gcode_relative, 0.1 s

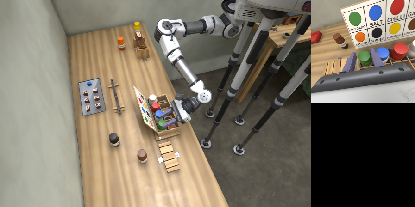R 452 540 907, 72 46 -53, 53 -85 -1, 43. Base. Camera 356 1015 1755, 15 -55 -82, -96 -26 0

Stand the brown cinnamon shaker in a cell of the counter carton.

G91 G1 X-6.4 Y13.0 Z7.2 A-0.2 B0.5 C0.1 S61.6
